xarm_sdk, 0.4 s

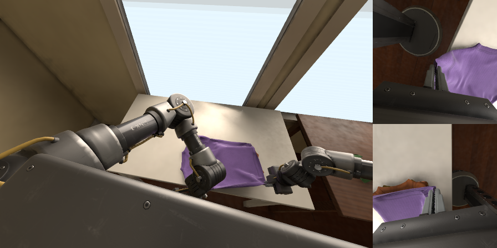R 340 -353 94, 0 0 -100, -98 -19 0, 4. L 210 -1 99, 0 0 -100, 98 20 0, 5. Base. Head 14 54. Camera 121 17 787, 56 14 -81, 25 -97 0
right.set_servo_cartesian([340.2, -352.9, 93.7, 180.0, 0.2, -78.8])
right.set_gripper_position(28)
left.set_servo_cartesian([209.8, -0.6, 99.5, -179.9, -0.2, 101.4])
left.set_gripper_position(36)
base.move(0.0, 0.0, 0.0)
head.move(14.3, 54.4)

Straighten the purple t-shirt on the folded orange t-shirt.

right.set_servo_cartesian([346.4, -351.7, 98.7, 180.0, 0.0, -78.6])
right.set_gripper_position(31)
left.set_servo_cartesian([224.7, 1.6, 112.6, -179.9, -0.2, 101.4])
left.set_gripper_position(33)
